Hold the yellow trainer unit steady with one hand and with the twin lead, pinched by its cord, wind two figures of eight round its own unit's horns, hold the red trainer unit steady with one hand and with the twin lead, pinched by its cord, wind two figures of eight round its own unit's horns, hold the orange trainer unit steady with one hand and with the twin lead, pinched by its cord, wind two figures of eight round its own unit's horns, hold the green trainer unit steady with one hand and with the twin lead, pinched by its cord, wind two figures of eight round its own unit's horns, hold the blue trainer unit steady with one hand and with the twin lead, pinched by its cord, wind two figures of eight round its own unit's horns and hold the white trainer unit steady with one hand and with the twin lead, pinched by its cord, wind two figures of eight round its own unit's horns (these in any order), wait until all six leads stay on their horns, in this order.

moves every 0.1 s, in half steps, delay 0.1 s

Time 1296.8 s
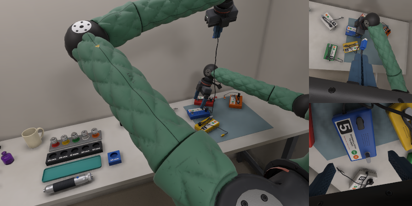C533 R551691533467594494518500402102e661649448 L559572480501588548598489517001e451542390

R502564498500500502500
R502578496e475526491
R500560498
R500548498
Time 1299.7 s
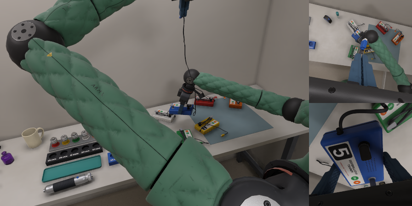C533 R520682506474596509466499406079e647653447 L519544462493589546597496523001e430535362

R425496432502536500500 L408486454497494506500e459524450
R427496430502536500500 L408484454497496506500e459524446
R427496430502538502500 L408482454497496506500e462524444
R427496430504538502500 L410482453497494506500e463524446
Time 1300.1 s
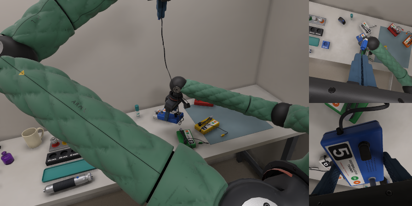C533 R503683492478596516442501419079e633657445 L498542453488589544596500527001e420539349

R427496432504538502500 L412484453499494506500e465526446
R423496430504538504500 L408484454499496506500e467528444
R425500432506536505500 L410488455498496504500e469530447
R430512437506534505500 L416498457498496504500e471532449
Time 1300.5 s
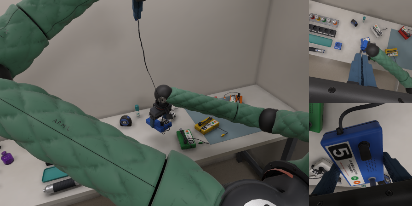C533 R486683478482595524421501439079e617660440 L478539444483589543595503530001e412543335

R439530444504530504500 L429514463499496506500
R465564466502518504500 L460546478
R489588487 L489570493
R506594501 L506576501
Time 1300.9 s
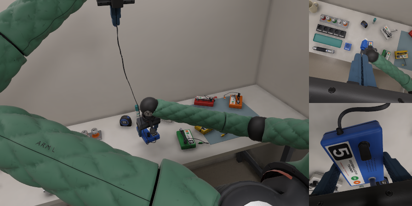C533 R473690467486594530410500456079e604665432 L462543436480588542594506532001e406550324

R506582501 L508566501e487534489
R504556498 L504546496e493522491
R502534496502500500523 L501528492
R502514496 L503510494
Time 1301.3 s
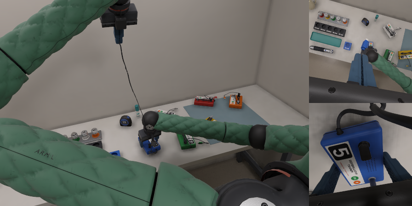C533 R473708467485594530410500456079e606672428 L463558437479588542594507532001e403556321

hold
L506496501498500500500
hold
R502496500
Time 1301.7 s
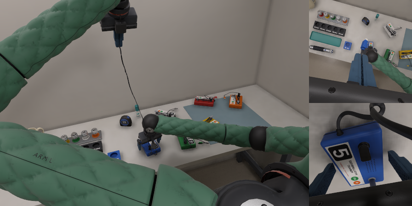C533 R473711466485594531410500456102e606673427 L462559436480588542594506532001e403556321

hold
L502496496
hold
R502496498
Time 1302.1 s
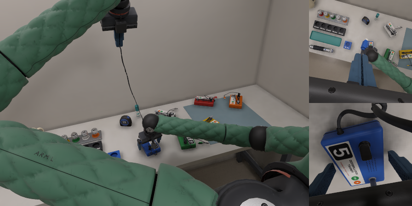C533 R473711467485594531410500456102e606673427 L462559437480589541594506532001e403556321

hold
R504498500 L506496499
R506496501 L508496501
hold
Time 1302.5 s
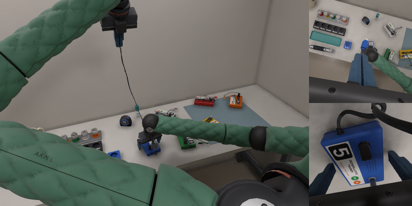C533 R473711467485594531410500456102e606673427 L462559436480589541594506532001e403556321

L506496499
hold
hold
hold
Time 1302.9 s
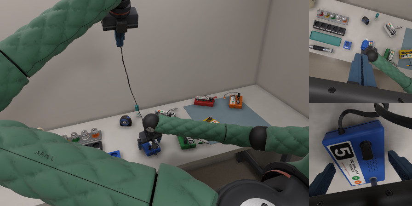C533 R474710467485594531410500456102e606673427 L463559437480589541594506532001e403556322

R502490498
R502450498
R504412500498502502485e484466518
R506408501491508507500e490470517
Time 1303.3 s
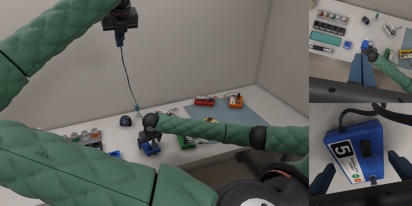C533 R474707467485594531410500456102e606672428 L463559437480589541594506532001e403556322

R512434503485514513467
R516462504478520518500
R516478504476522520473
R518484504476524520500
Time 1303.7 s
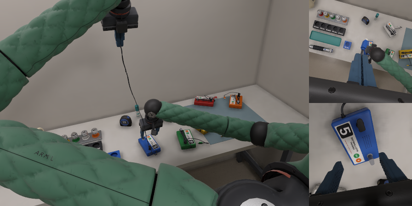C533 R476693467480595523407489465069e608670430 L463559437480589541594506532001e403556322

R516484504476524518482
R516484504474522515500
R516484504474522515483
R518484504472524515500
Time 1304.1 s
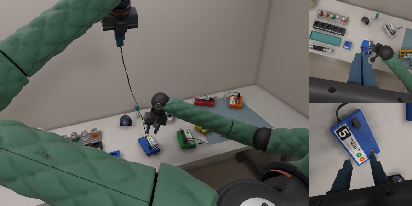C533 R478690469471595512405473483034e610676426 L463559437480589541594506532001e403556321

R518484504472522515484
R517484506471522513500
R516486506471522511500
R512488501471524509500
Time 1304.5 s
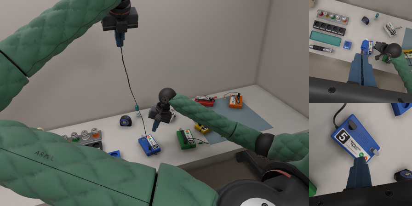C533 R482687470460592496408461508000e612682422 L463559437480589541594506532001e403556321

R510492499473526507500
R510494499471526505500
R510494499472526503500
R508492497472526503500
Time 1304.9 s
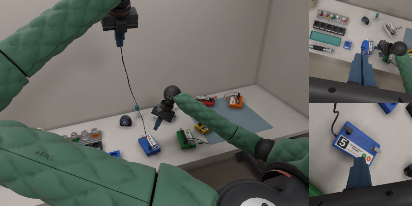C533 R484686470453587485415460533000e610686418 L463559437480589541594506532001e403556321

R508496499472526503500e485506486
R508494501470524501500
R510494501470522501500
R510494497470524501500
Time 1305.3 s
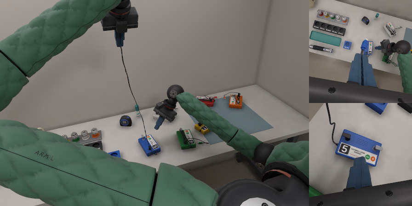C533 R485685471448582476423468556000e608688414 L463559437480589541594506532001e403556321

R510496497470524499500
R508494499468522499500
R508494501468522499500
R510496501468520497500
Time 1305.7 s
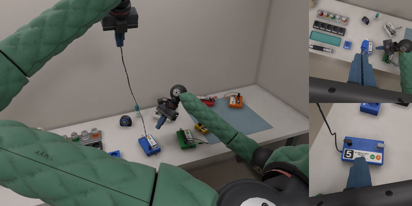C533 R487685470444577468433481572000e605691410 L463559437480589541594506532001e403556321

R510496499470518497500
R508496501480512498500
R504496498
hold
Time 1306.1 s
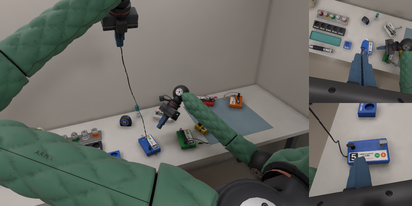C533 R488685471440569460444500583000e603692407 L463559437480589541594506532001e403556321

hold
R478534484502510498500 L493494533502500500500
R457570469504518496500 L483490571
R453588467502518496500 L479492588
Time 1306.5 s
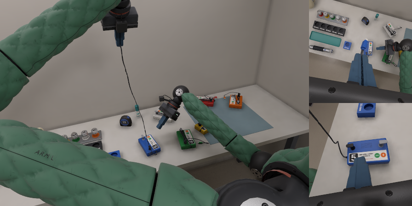C533 R488685471440569460445500584000e602693406 L463559437480589541594506532001e403556323

R466576478502514496500 L479492586e518494558
R483562486 L479492588502500500500e520492556
R497538494 L479490584502502500500e522494559
R502518496 L479488584e524498563
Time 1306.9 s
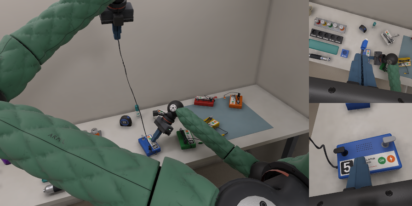C533 R478704465438572469455501589000e601699397 L457558458480589542594506532001e408554335

L477490586e526498565
R502514496 L475494590502500500500e528500565
L477494592e531498568
L477492588e533500566
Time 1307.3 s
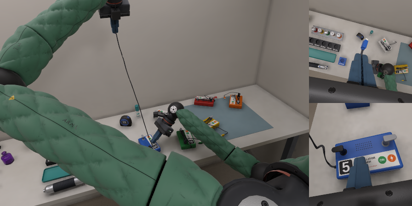C533 R478705465437571469456499590000e601699397 L452556476481589542595505531001e413552346

L479494586504500500500e535500568
L494506578
L509522573502500502500
L518536578
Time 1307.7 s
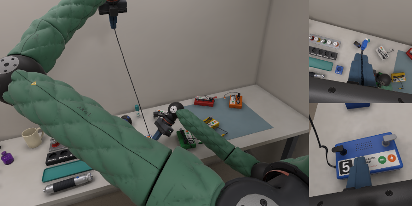C533 R478705465437571469456500590000e601699397 L449557494481588543595505531001e420551358

L521546587
L523546591e552518582
L523548593500502502500e558518582
L523546593e564522585
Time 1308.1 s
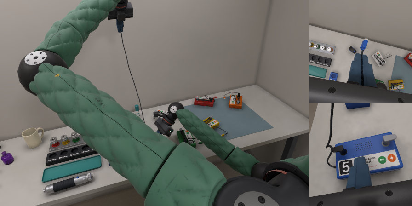C533 R478705465437571469456500590000e601699397 L452565510481588543595505531001e428553372

L521548593e568528583
L521546593e575530588
L523548593e583532589
L523554587502500502500e584536583
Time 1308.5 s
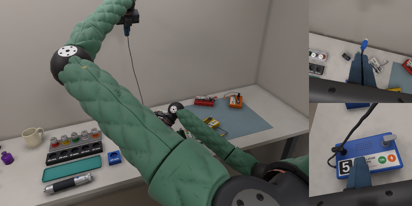C533 R478705465437571469456500590000e601699397 L456575530481588543595506530001e441557388

L521560574
L511580547502502502500
L504596517
L498604498e495560512
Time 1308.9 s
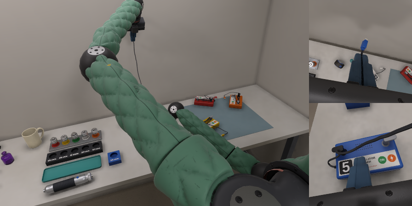C533 R478705465437571469455500590000e601699397 L460591548480588543595507530001e453564400

R501514494 L503606494e499554514
L504604496500500502500
R502514496 L506598499500502502500
L504586498
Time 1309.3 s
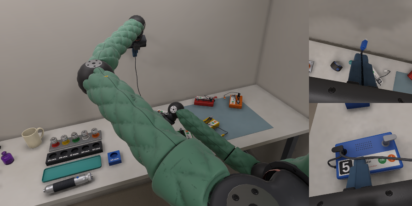C533 R478705465437571469456500590000e601699397 L460613548480588544595507529001e449573399

L500564498
L502534498
hold
hold
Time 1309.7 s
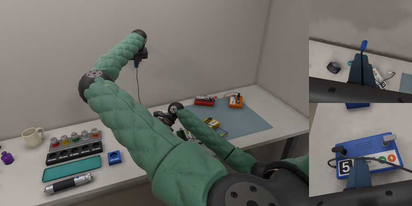C533 R478705465437571469456500590000e601699397 L460628548480588544595508529001e447581399

hold
hold
hold
hold
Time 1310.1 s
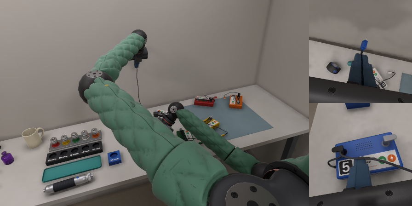C533 R478705465437571469455500590000e601699397 L460628548480588544595508529001e447581399

L493470493
L483440486500500502500e509480507
L476414481e506468501
L474404481e510466505
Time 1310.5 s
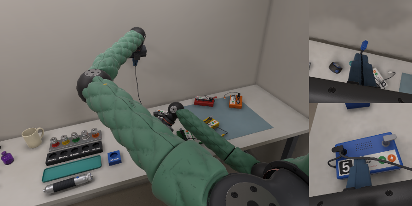C533 R478705465437571469455500590000e601699397 L459624548480588544595508529001e446578398

L470402481498500500500e512466501
L470398483
L472400481
L472406481500502502500
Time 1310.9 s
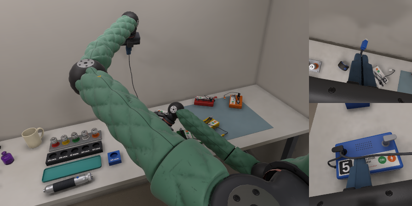C533 R478705465437571469455500590000e601699397 L451603544479588543596508528001e444569395

L474440483500502502500
L477484486498500502500
L489540491e503524510
L498580496500500502500e497540510
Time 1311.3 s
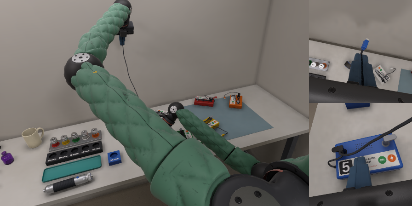C533 R478705465437571469456499590000e601699397 L445591540479588543596509528001e443564392

L502602498e495554508
L504602498e499558512
L502598498e503556514
L502590498498502502500
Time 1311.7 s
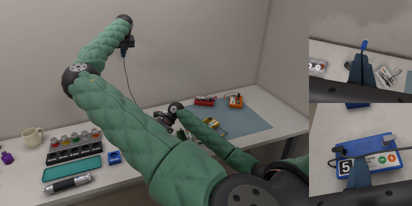C533 R478705465437571469456500590000e601699397 L445607540478588542596510528001e439572391

L504578496
L506560497
L504534498
L502508498
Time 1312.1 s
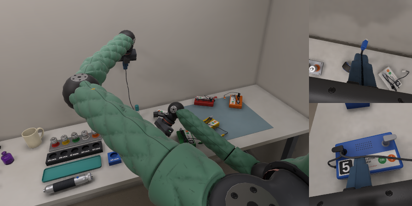C533 R478705465437571469455500590000e601699397 L445627540478588542596511527001e438580391

hold
hold
hold
L480502480
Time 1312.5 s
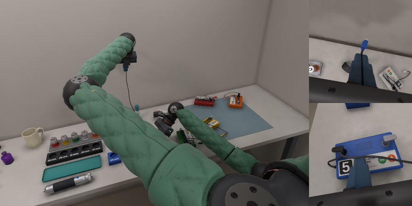C533 R478705465437571469455500590000e601699397 L445629540478588542596511527001e438581391

L454508459498498500500
L429510443496498502500e467512466
R501514494 L424510436e463508464
L420504434496500502500e462508456
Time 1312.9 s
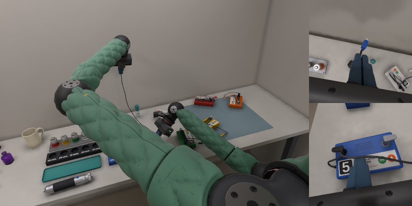C533 R478705465437571469455500590000e601699397 L436631533477589540595512527001e431582384

R502514496 L418500433e464510458
L420496438
L416496437498498500500
L416496435
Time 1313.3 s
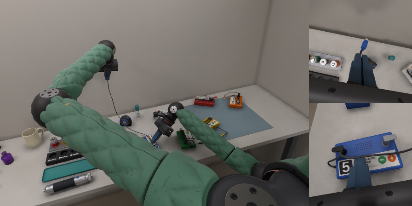C533 R478705465437571469456500590000e601699397 L421632522477589539595513527001e421582372

L420496438e474506461
L416496435498500502500
L416492435
L420494434498498502500
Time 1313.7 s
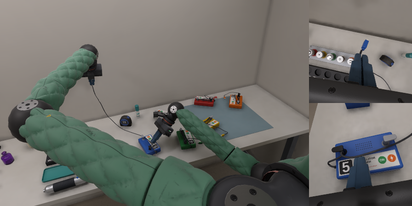C533 R478705465437571469456500590000e601700397 L400631507476589538595514528001e413582359

L423488432
L439470423498500500500e477500449
L462452420498500500500e477490445
L473440415e479484446
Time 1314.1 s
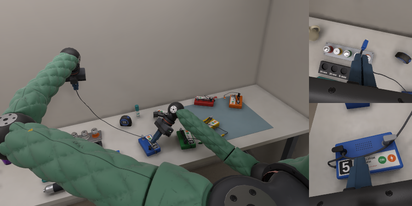C533 R478705465437571469456500590000e601699397 L385630495475590537595515528001e406583345

L475438415498498502500
L474438417
L476440421496500500500
L481452434
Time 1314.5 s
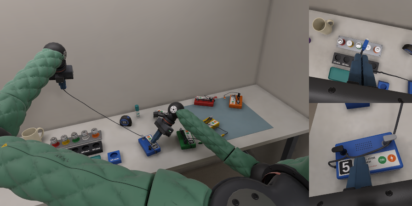C533 R478705465437571469456500590000e601700397 L377617475474590536595516529001e401580329

L485462450
L493474471
hold
hold
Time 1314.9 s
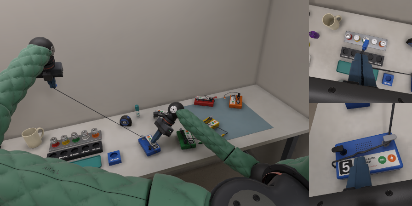C533 R478705465437571469456499590000e601700397 L373610464475590534595515528001e399579321

hold
hold
L529480493
L560464488e501486506
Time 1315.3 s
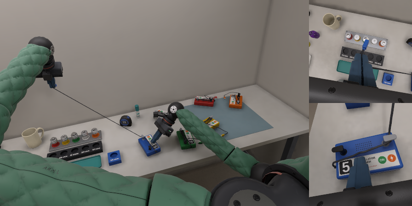C533 R478705465437571469455500590000e601700397 L373609464475591534595515528001e399579320

L586448487
L594446483498500500500
L598446484498500498500
L600444484
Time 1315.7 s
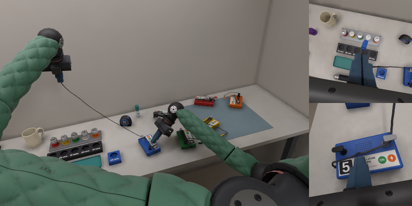C533 R478705465437571469455500590000e601699397 L385602462475590534595516528001e398576318

L600444484e506478517
L600444484498502498500e507478515
L600444484e508478521
L600444484498500498500e509476525
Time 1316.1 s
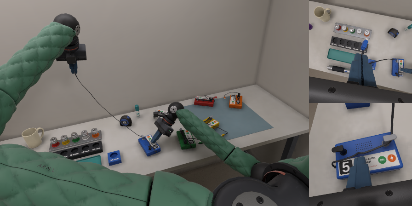C533 R478705465437571469455500590000e601699397 L408590458476591534595515528001e399571319

L604454485498500496500
L606466483
L609478479
L613480479498502498500e509484527
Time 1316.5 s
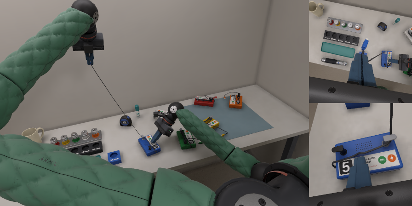C533 R478705465437571469455500590000e601699397 L429581454477592533595513528001e401567323

L611484479e511482529
L615484480e513480533
L615488480498500496500e514482538
L613490479
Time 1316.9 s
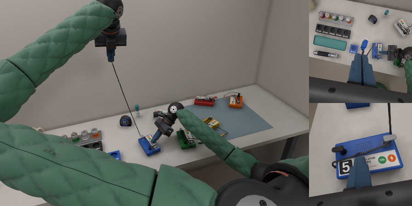C533 R478705465437571469455500590000e601699397 L452578450478592533595513527001e403563328

L610500483
L610510485498502498500
L610518487e521486550
L610522487498502498500e523488553
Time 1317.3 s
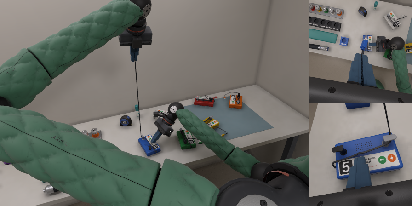C533 R478705465437571469455500590000e601699397 L475578446480592533596511526001e407559336

L610522487e525488555
L612526485498500496500e528492561
L606528485e528494559
L601536478e528498557
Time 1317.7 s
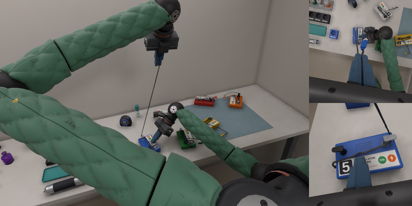C533 R478705465437571469455500590000e601699397 L498584443482593532596510526001e413555348

L594548469498502500500e527504553
L586556463496500500500
L583562458496500500500
L583564458496500500500
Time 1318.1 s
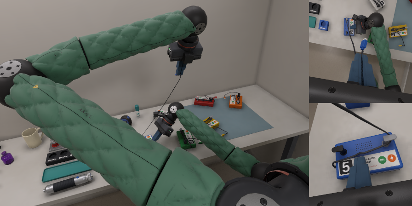C533 R478705465437571469455500590000e601699397 L517594437482593531596510526001e419554359

L583566458496500502500
L578568460496498502500e538512560
L557578470494498501500e525524549
L536594480e516542540
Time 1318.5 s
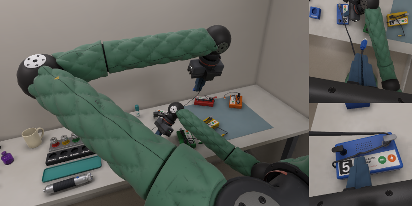C533 R478705465437571469455500590000e601699397 L533608429481594528596512526001e427555371

L517604490496500500500
L509608493496500500500
L504606496496500502500
L504600496496500502500
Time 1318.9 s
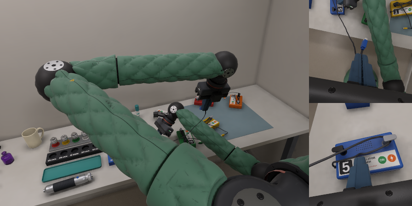C533 R478705465437571469456500590000e601699397 L538630426481595525596513526001e429565379

L506584497496500502500e506550519
L504564498
L504536498
hold
